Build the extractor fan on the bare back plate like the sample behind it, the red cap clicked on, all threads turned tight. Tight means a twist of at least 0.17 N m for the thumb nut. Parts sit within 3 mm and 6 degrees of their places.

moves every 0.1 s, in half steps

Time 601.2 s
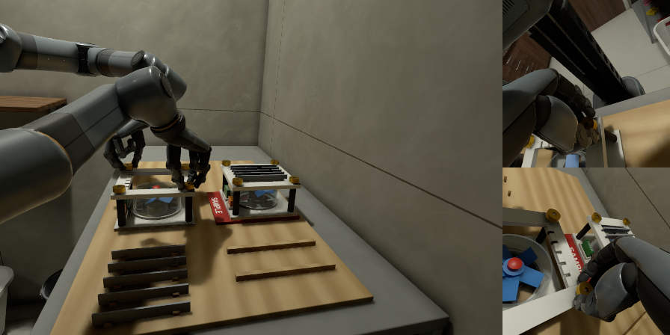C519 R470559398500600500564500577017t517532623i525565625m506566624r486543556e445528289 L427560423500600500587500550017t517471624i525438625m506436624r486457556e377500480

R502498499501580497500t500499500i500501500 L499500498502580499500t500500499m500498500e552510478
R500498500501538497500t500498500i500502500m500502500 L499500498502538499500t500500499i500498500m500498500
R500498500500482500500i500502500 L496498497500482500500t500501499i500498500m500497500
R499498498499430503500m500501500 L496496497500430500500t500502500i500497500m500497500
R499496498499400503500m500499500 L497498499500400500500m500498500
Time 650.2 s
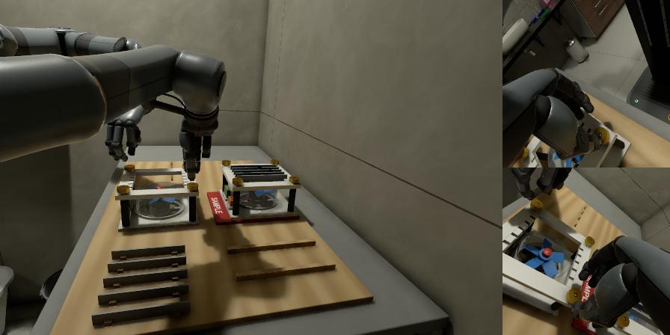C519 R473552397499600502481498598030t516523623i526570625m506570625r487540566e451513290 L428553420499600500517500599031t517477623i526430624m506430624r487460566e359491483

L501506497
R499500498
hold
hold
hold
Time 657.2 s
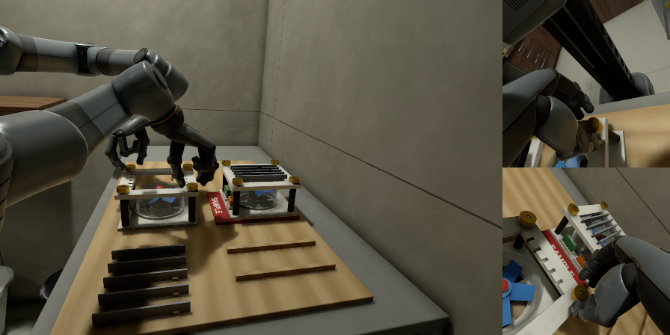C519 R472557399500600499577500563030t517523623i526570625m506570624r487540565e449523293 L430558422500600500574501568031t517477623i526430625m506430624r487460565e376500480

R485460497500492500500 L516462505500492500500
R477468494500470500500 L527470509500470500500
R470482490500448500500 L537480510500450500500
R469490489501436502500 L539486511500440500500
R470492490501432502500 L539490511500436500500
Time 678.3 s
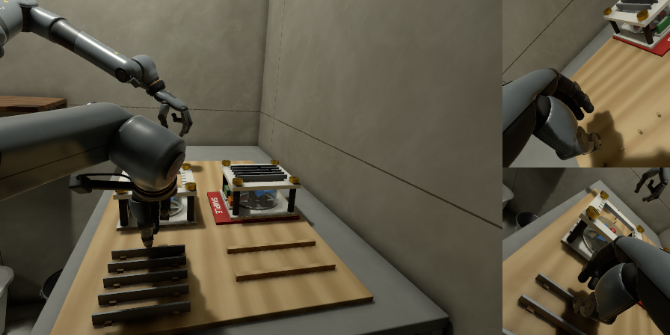C519 R459574366498600508470492595020t517528623i525566624m506566624r487541566e433521260 L441552486500600499400500491030t517477623i526430625m506430625r487460567e334471476

R499524498i500496500m500496500
R500520500
R500516500t501504499i500498499m500498499
R500512500t500500501i500499500m500499500
R500508500t500502501i500496501m500496501
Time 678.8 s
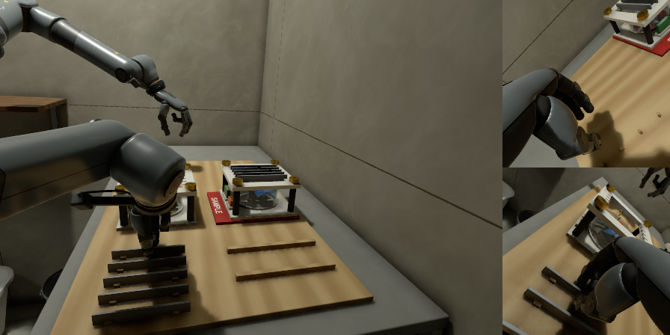C519 R459579366498600508470492595012t517532623i525561624m506561624r487541566e433523260 L441552486500600499400500491030t517477623i526430625m506430625r487460567e334471476

R500504500t500502501i500498501m500497501
R499502498t500505500i500495500m500496500
Rt500506500i499493500m500495500
Rt500505500m500495500
Rt500505500i499494500m500495500
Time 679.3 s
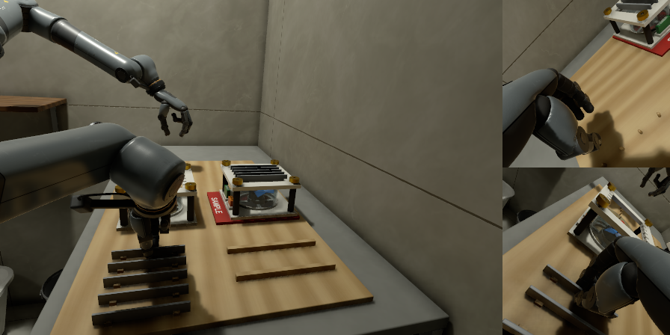C519 R459580366498600508470492595002t517537624i524555626m506555625r487541566e433523260 L441552486500600499400500491030t517477623i526430625m506430625r487460567e334471476

Rt500505498i500495498m500498499
R500500500t502515494i499491496m500494496r500500498
Rt503524490i499487494m500490494r500500497
Rt503526489i499486494m500489494
R500496500i499485494r500500497
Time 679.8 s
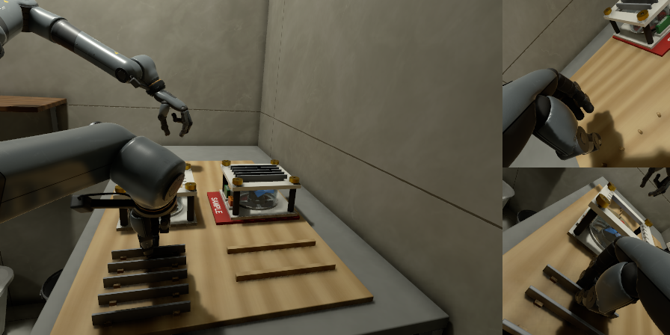C519 R459580366498600508470492595000t517539623i524554625m506554624r487541564e433523260 L441552486500600499400500491030t517477623i526430625m506430625r487460567e334471476

R500478500r500500497
R501456502
R500432509r500500497
R498416519
R493414535501500502500
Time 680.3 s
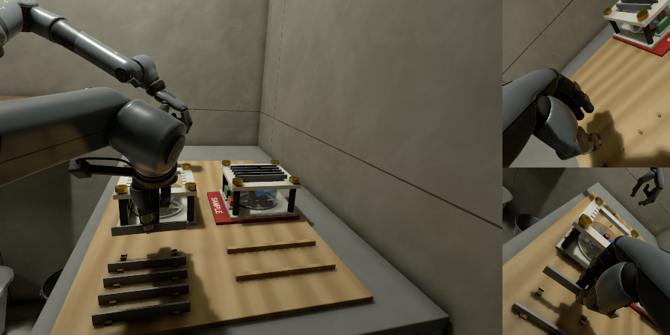C519 R459566368499600508470492595000t516539623i524554625m506554624r487541560e435518260 L441552486500600499400500491030t517477623i526430625m506430625r487460567e334471476

R490422550t504525489r500501498
R488438569e539488550 L500500500
R486458582e542494564
R481480591i499485493r500501498e539504572
R480498593502498499500
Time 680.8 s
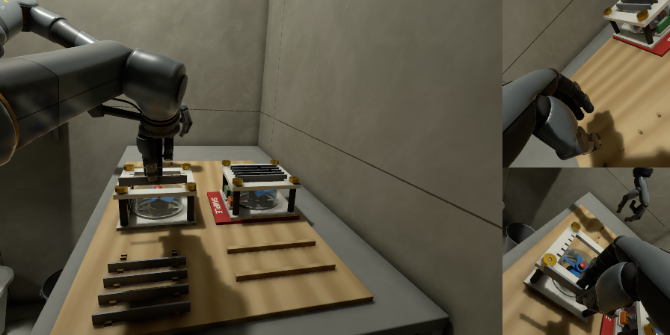C519 R455551387497600508470492595000t516539623i524554625m506554624r487542557e445516275 L441552486500600499400500491030t517477623i526430625m506430625r487460567e334471476

R484514582
R486524565
R492526538
R497520515
R499510503
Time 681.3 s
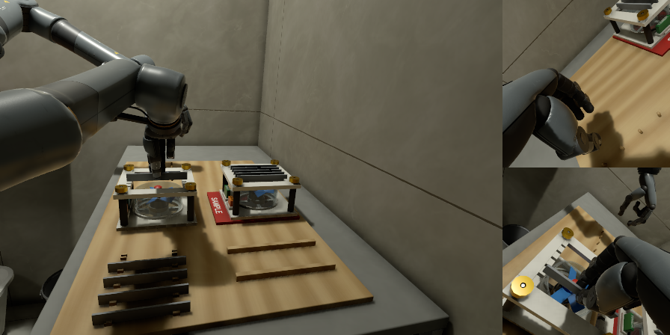C519 R452556402498600509469491595000t516539623i524554625m506554624r486542556e448520288 L441552486500600499400500491030t517477623i526430625m506430625r487460567e333471476

hold
hold
hold
hold
R499504498498500501500
R498506496
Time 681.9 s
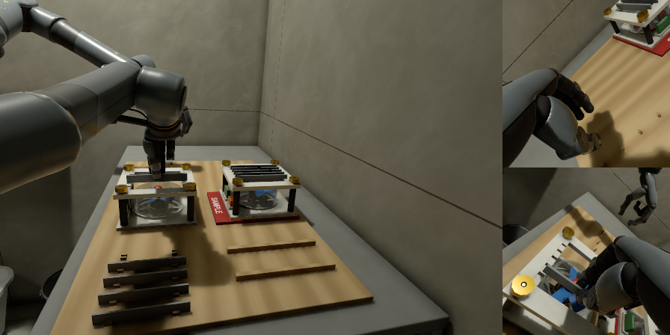C519 R452557401497600509469491595000t516539623i524554625m506554624r486542556e448520288 L441552486500600499400500491030t517477623i526430625m506430625r487460567e334471476

R498506496
R498508496497500499500
R499508498
R499504503
R500504504
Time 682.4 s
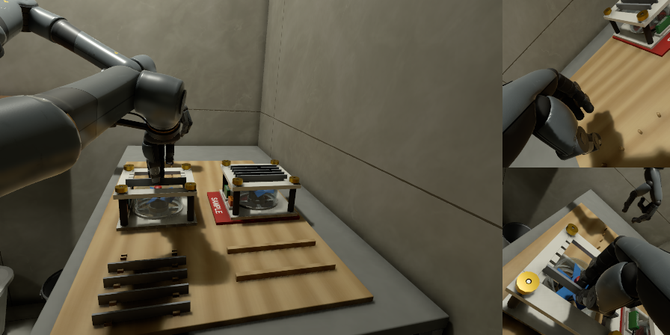C519 R452559401498600507469493595000t516539623i524554625m506554624r486542556e448521288 L441552486500600499400500491030t517477623i526430625m506430625r487460567e334471476

R499504503
R500506500
R500506500
R500506500
R500506500
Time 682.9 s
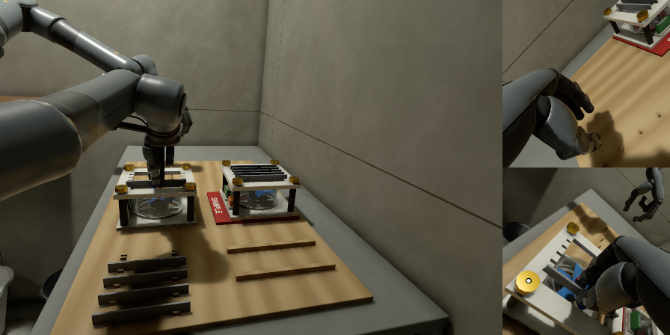C519 R452560401498600507469493595000t516539623i524554625m506554624r486542556e448522289 L441552486500600499400500491030t517477623i526430625m506430625r487460567e334471476

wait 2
R499502498t504519492i499489495m500492496
Rt501507498i500496499m500497499
R500502500t500499500i500501500m500501500
Rt500499500i500501500m500501500
R499502503t500498500i500502500m500502500
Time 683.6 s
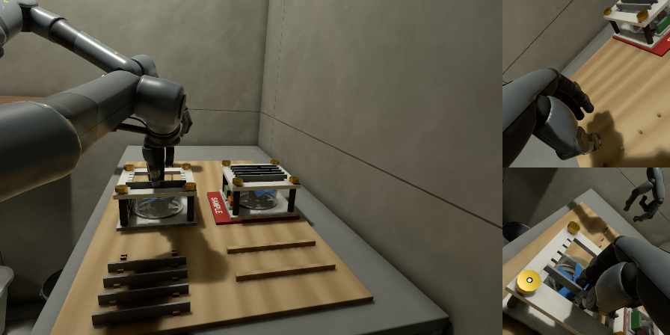C519 R452561401498600507469493595002t516537624i524555625m506555624r486542556e448522289 L441552486500600499400500491030t517477623i526430625m506430625r487460567e334471476

Rt500498500i500502500m500502500
R499494503t500495500i501507500m500506500r500499502
R500484500t500494500r500499505
R503474485t500497500i500504499r500499505
R509470464r500499505
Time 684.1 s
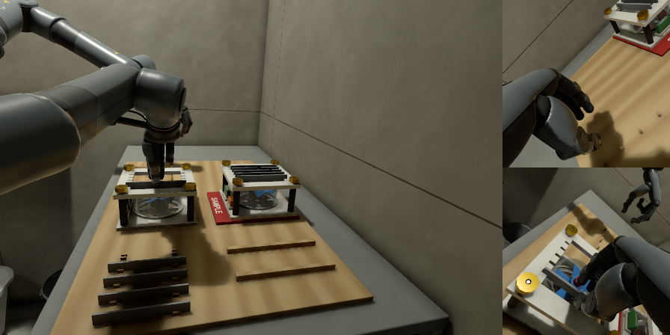C519 R452557400498600507469493595013t516531624i525562625m506561624r487541561e448521288 L441552486500600499400500491030t517477623i526430625m506430625r487460567e333471476

R514478435r500499505
R521490409501502502500r500499505
R524500393
R525508391500500500500e457478412
R524518393e454476418
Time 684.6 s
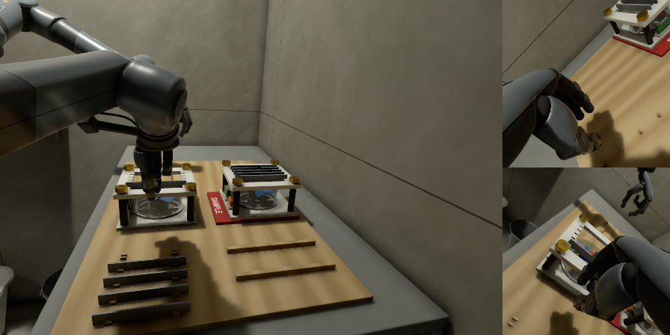C519 R458556374498600508470492595013t516532624i525562624m506561624r487540566e440516267 L441552486500600499400500491030t517477623i526430625m506430625r487460567e334471476

R522530399
R518546417
R515554436
R507548465
R503534487
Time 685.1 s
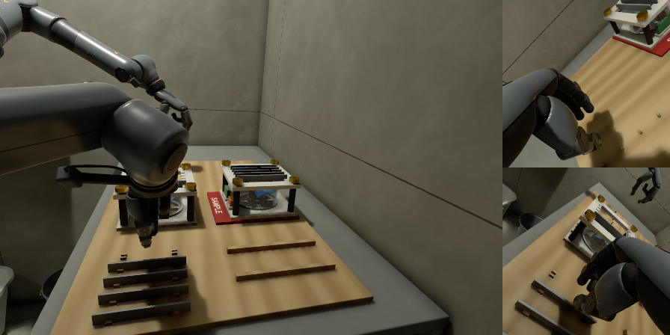C519 R462568357498600508470492595013t516532624i525562624m506561624r487540566e430515254 L441552486500600499400500491030t517477623i526430625m506430625r487460567e334471476

R500516500
hold
hold
hold
R500518500
R500538500502502499500
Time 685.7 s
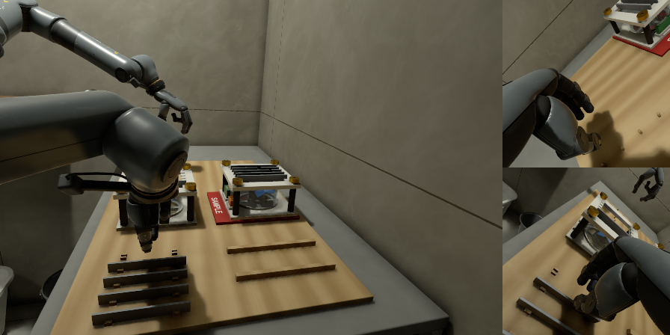C519 R462571357498600507470492595013t516532624i525562624m506561624r487540566e430517254 L441552486500600499400500491030t517477623i526430625m506430625r487460567e333471476

R498546501
R498542501499500498500t500503500i500499500m500498500
R500526500t500505500i500496500m500495500
R499510498t500505500
Rt500505500i500496500m500495500
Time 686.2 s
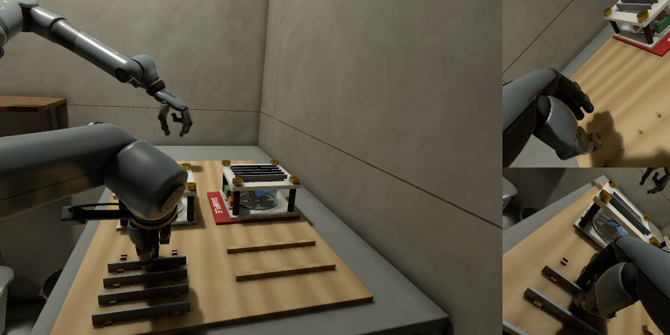C519 R462579357499600508470492595006t516536624i525559624m506557625r487540566e429520255 L441552486500600499400500491030t517477623i526430625m506430625r487460567e333471476

R500500500t500505500i500496500m500495500
Rt500505500i500496500m500495500
Rt500500499i500496500m500500499
Rt501506498i500498499m500497498
Rt502516494i500494497m500493496r500500498
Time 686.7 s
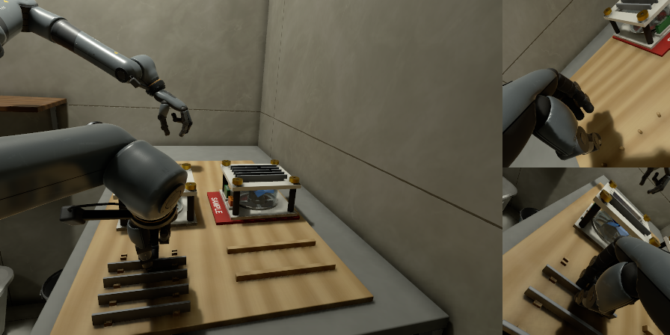C519 R462579357499600508470492595001t516537624i524555625m506555625r487540566e429520255 L441552486500600499400500491030t517477623i526430625m506430625r487460567e333471476

Rt503526490i499491496m500488495r500500497
Rt504527488i499489495m500487494
R500496500r500500497
R498478501t504525489i499488495m500487493r500500497
R499456503
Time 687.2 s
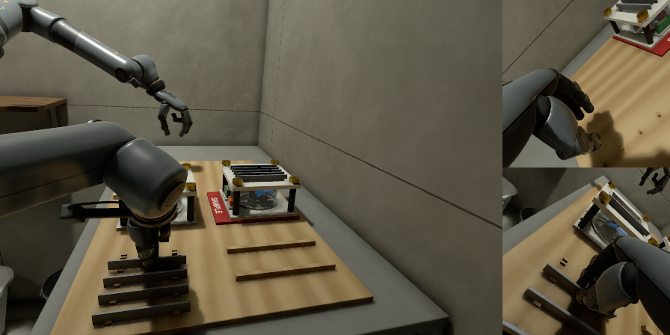C519 R462578357499600508470492595000t516540623i524555624m506554625r487540562e429520255 L441552486500600499400500491030t517477623i526430625m506430625r487460567e334471476

R499432512r500500497e511470499
R497416524501500502500e520466508
R491416543
R488426560r500501498
R485444575
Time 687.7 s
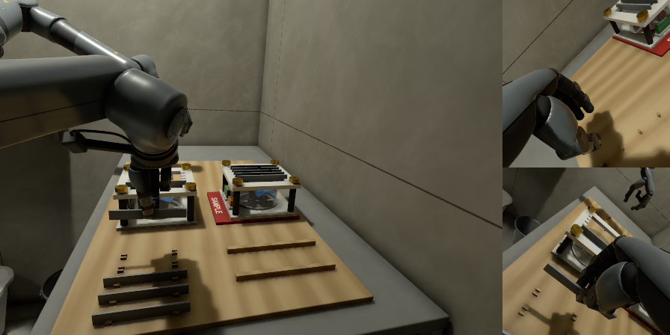C519 R460557366498600508470492595000t516540623i524555624m506554625r487540559e435513259 L441552486500600499400500491030t517477623i526430625m506430625r487460567e334471476

R482460588
R480476593r500501499
R479488594502498499500
R477500595
R479510594
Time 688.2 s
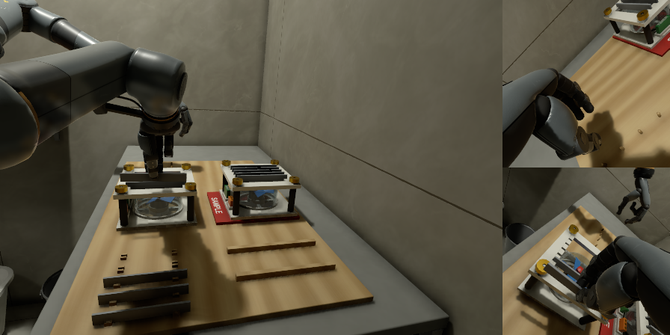C519 R454551391498600508469492595000t516540623i524555624m506554625r487542557e446517279 L441552486500600499400500491030t517477623i526430625m506430625r487460567e333471476

R480518584e521510572
R485522566
R491522539
R497518515
hold
